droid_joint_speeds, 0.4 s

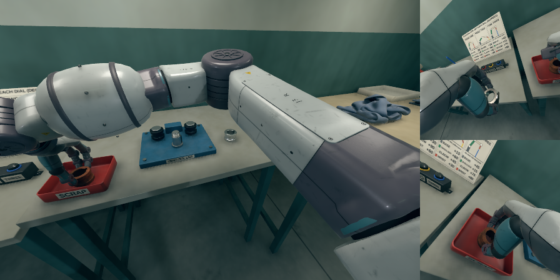R joints 137 12 -98 98 -117 90 -78, 763 150 47, 0 0 -100, 97 -26 0, 48, tips 22 23 153, 30 91 155, 6 93 155. L joints 150 79 -95 121 74 -80 52, 669 406 170, 1 0 -100, -99 -17 0, 44, tips 22 -25 153, 30 -89 155, 6 -89 155. Torso joints 280. Camera 254 -45 398, 72 -42 -56, -51 -86 0

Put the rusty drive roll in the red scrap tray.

[0.00, 0.00, 0.00, 0.00, 0.00, 0.00, 0.00, 0.54, 0.000, -0.043, 0.006, 0.001, 0.029, 0.004, -0.001, 0.023, 0.004, 0.00, 0.00, 0.00, 0.00, 0.00, 0.00, 0.00, 0.76, 0.000, 0.000, 0.000, 0.000, 0.000, 0.000, 0.000, 0.000, 0.000, 0.000]
